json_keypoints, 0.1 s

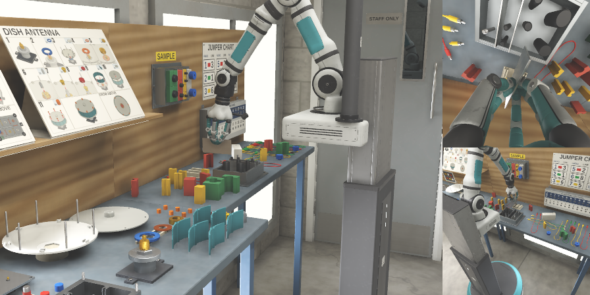R 512 41 150, 15 4 -99, 51 85 11, 4, tips 0 -13 146, 9 -3 147, 5 7 147, -5 7 148, -11 -6 146. Base. Camera -515 1938 540, 46 -87 -19, -88 -47 0
{"arm": {"points": [494.2, 36.5, 268.6, 506.3, 30.7, 148.8, 518.6, 51.4, 151.5], "thumb": [0.0, -13.2, 145.6], "index": [8.9, -2.9, 147.2], "middle": [5.2, 6.8, 147.0], "ring": [-5.1, 7.0, 147.5], "little": [-11.0, -5.6, 145.6]}, "base": [0.0, 0.0, 0.000]}

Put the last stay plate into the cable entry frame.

{"arm": {"points": [443.8, 39.9, 269.2, 453.6, 38.5, 149.1, 464.4, 57.0, 151.7], "thumb": [0.0, -1.6, 138.6], "index": [-10.3, 3.0, 133.4], "middle": [-7.1, -9.5, 133.3], "ring": [7.0, -10.5, 132.6], "little": [4.0, 3.4, 135.6]}, "base": [0.1, 0.0, 0.000]}
